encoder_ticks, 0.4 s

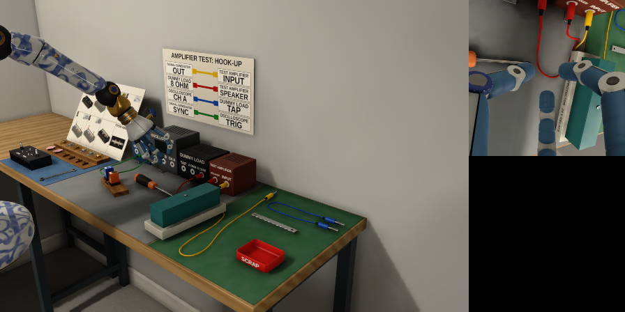R joints -41 31 -37 104 -13 23 114, 632 24 143, 51 -29 -81, -9 -95 28, 30, tips 0 -23 147, 20 11 146, -20 12 147. Torso joints 533. Base. Camera 110 -1204 631, 51 79 -35, 84 -55 -1
1580,2403,1623,3228,1902,2310,3345,30,0,-23,147,20,11,146,-20,12,147,533,0,0,2048

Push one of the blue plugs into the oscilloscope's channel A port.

1583,2411,1612,3222,1905,2317,3353,30,0,-23,147,20,11,146,-20,12,147,533,0,0,2048
